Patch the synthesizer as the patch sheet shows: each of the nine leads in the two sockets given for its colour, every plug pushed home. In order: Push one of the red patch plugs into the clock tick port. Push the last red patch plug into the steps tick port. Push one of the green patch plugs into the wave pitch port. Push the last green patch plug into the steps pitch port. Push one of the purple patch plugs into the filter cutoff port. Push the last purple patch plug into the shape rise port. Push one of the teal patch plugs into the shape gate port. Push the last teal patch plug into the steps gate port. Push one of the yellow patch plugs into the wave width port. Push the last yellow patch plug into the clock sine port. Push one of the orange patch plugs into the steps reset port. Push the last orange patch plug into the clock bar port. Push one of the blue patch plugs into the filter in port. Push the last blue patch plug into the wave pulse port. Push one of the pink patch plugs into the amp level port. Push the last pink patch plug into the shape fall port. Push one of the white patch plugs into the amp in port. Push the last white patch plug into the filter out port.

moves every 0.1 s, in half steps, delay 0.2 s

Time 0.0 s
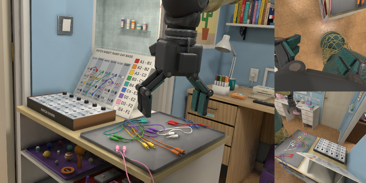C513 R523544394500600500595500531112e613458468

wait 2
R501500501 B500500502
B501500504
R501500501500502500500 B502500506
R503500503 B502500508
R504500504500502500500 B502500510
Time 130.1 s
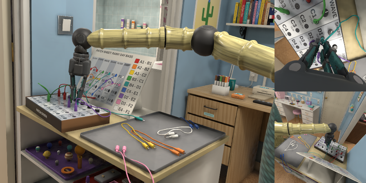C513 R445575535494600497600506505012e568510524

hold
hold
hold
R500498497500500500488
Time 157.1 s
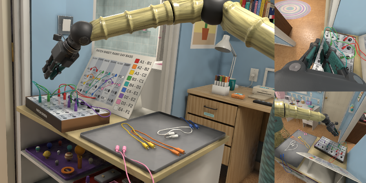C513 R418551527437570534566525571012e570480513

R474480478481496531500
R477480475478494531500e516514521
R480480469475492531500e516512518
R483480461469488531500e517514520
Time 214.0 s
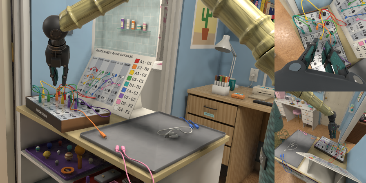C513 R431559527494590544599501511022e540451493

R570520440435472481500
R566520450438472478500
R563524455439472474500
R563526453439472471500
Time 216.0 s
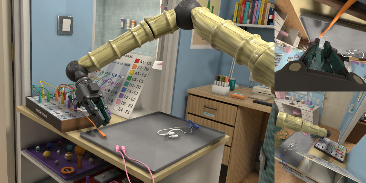C513 R477584488552561441575500566016e549487531

R501516499e499512504
R500510497
R499504499
R499502499
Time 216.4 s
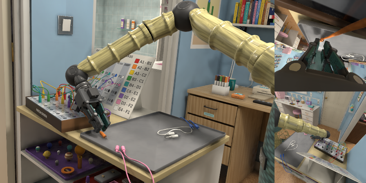C513 R477589488552562441575500566016e548489531

R500500500500500500484
hold
hold
hold
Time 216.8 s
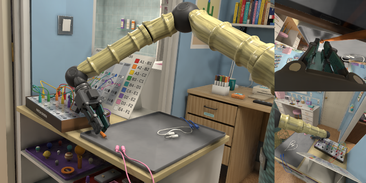C513 R477589488552562441575500566014e548489531

hold
hold
R501468499503500503500
R500434500504504504500
R496392504513510510500e552432501
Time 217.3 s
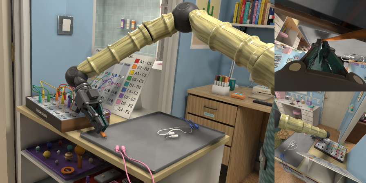C513 R477589488552562441575500566006e548489531

R489370511520516514500e568418499
R473366527527520521500e568410488
R458384546531524522500e553418477
R436420566537526522500e527434470
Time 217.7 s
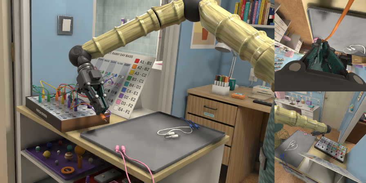C513 R476569489543570444579500561006e559476531

R419456586543528522500e501450465
R408486597547532521500e478462456
R404504599548532519500e461470451
R401510599551532519500e446474441
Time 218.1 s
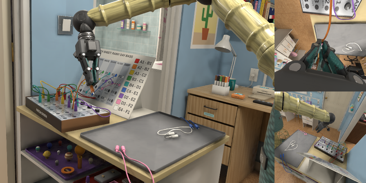C513 R463551503521589459590500544006e565461525

R398512602554532516500e430482432
R399512603552532512500e414500427
R397514606551530508500e400518425
R397518606548528505500e389544431
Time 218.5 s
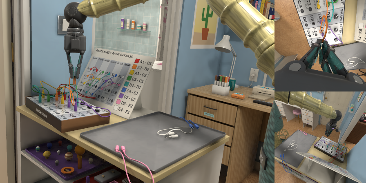C513 R443552525503599490598499521006e554457514

R397524606544524504500e385574438
R406546596537520502500e391600452
R422568580533516501500e402614466
R448582553521510501500
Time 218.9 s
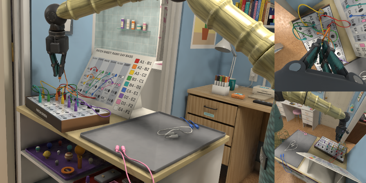C513 R421554548501597522600499500006e531467500

R472582529511504500500
R490562513
R497540503
R501520499
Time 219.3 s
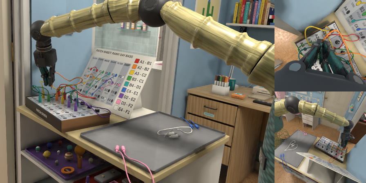C513 R409569561504593537600499491006e515488496

hold
hold
R500500497
hold
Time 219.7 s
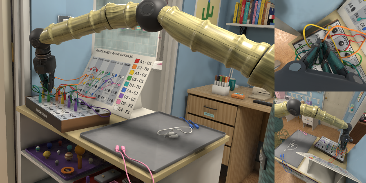C513 R409575561504593537600500492006e514491496

hold
hold
hold
hold
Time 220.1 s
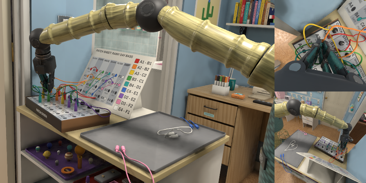C513 R409575561504593537600499492006e514491496

hold
hold
hold
hold
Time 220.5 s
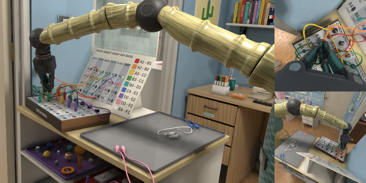C513 R409575561504593537600499492006e514491496

hold
R503506500503500500500
R506512500
R510510496
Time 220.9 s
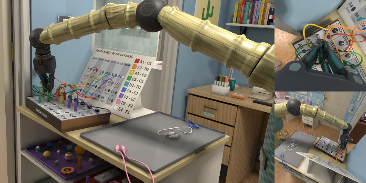C513 R409575561504593537600499492006e514491496

R513502496
R504496499
R490496502
hold
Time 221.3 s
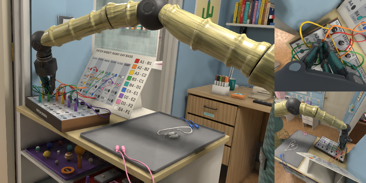C513 R410577561504592539600500492006e515489496

hold
hold
hold
hold
